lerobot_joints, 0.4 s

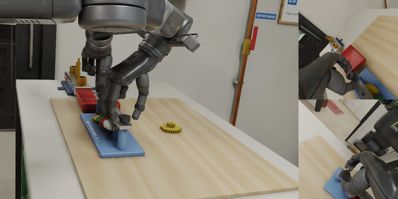R joints 98 19 -104 72 124 -108 -137, 438 -120 101, 0 0 -100, -98 -18 0, 35, tips 15 22 124, 24 72 125, 7 72 125, -10 40 66, -21 39 59. L joints 109 13 -114 99 90 -103 158, 441 103 101, 0 0 -100, -23 -97 0, 35, tips 15 -22 124, 23 -72 125, 7 -72 125, -10 -41 66, -22 -39 59. Torso joints 299. Base. Camera 194 -827 355, 37 89 -28, 93 -36 10
{"right_j1.pos": 97.8, "right_j2.pos": 18.6, "right_j3.pos": -104.1, "right_j4.pos": 72.0, "right_j5.pos": 123.6, "right_j6.pos": -107.8, "right_j7.pos": -136.7, "right_grip.pos": 37, "right_thumb_x.pos": 14.6, "right_thumb_y.pos": 21.5, "right_thumb_z.pos": 124.2, "right_index_x.pos": 23.5, "right_index_y.pos": 72.0, "right_index_z.pos": 125.1, "right_middle_x.pos": 6.7, "right_middle_y.pos": 71.5, "right_middle_z.pos": 124.8, "right_ring_x.pos": -9.9, "right_ring_y.pos": 40.5, "right_ring_z.pos": 66.0, "right_little_x.pos": -21.0, "right_little_y.pos": 39.4, "right_little_z.pos": 59.5, "left_j1.pos": 108.8, "left_j2.pos": 13.1, "left_j3.pos": -113.9, "left_j4.pos": 99.3, "left_j5.pos": 89.8, "left_j6.pos": -102.7, "left_j7.pos": 158.2, "left_grip.pos": 36, "left_thumb_x.pos": 14.7, "left_thumb_y.pos": -22.1, "left_thumb_z.pos": 124.1, "left_index_x.pos": 23.5, "left_index_y.pos": -71.5, "left_index_z.pos": 125.2, "left_middle_x.pos": 6.6, "left_middle_y.pos": -71.9, "left_middle_z.pos": 125.1, "left_ring_x.pos": -9.6, "left_ring_y.pos": -40.6, "left_ring_z.pos": 66.3, "left_little_x.pos": -21.7, "left_little_y.pos": -39.2, "left_little_z.pos": 59.3, "t1.pos": 299.2, "forward.pos": 0.0, "left.pos": 0.0, "turn_left.pos": 0.0}

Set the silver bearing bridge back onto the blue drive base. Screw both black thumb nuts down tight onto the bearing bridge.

{"right_j1.pos": 97.7, "right_j2.pos": 18.9, "right_j3.pos": -103.9, "right_j4.pos": 71.9, "right_j5.pos": 124.0, "right_j6.pos": -107.5, "right_j7.pos": -135.8, "right_grip.pos": 27, "right_thumb_x.pos": 14.6, "right_thumb_y.pos": 26.5, "right_thumb_z.pos": 124.2, "right_index_x.pos": 23.6, "right_index_y.pos": 68.0, "right_index_z.pos": 125.1, "right_middle_x.pos": 6.7, "right_middle_y.pos": 67.5, "right_middle_z.pos": 124.8, "right_ring_x.pos": -10.0, "right_ring_y.pos": 40.5, "right_ring_z.pos": 65.8, "right_little_x.pos": -20.8, "right_little_y.pos": 39.4, "right_little_z.pos": 59.6, "left_j1.pos": 108.9, "left_j2.pos": 13.2, "left_j3.pos": -114.0, "left_j4.pos": 99.9, "left_j5.pos": 89.5, "left_j6.pos": -102.5, "left_j7.pos": 157.7, "left_grip.pos": 27, "left_thumb_x.pos": 14.7, "left_thumb_y.pos": -26.1, "left_thumb_z.pos": 124.1, "left_index_x.pos": 23.5, "left_index_y.pos": -67.6, "left_index_z.pos": 125.2, "left_middle_x.pos": 6.6, "left_middle_y.pos": -66.8, "left_middle_z.pos": 125.1, "left_ring_x.pos": -9.7, "left_ring_y.pos": -40.6, "left_ring_z.pos": 65.9, "left_little_x.pos": -21.6, "left_little_y.pos": -39.2, "left_little_z.pos": 59.4, "t1.pos": 299.2, "forward.pos": 0.0, "left.pos": 0.1, "turn_left.pos": 0.0}
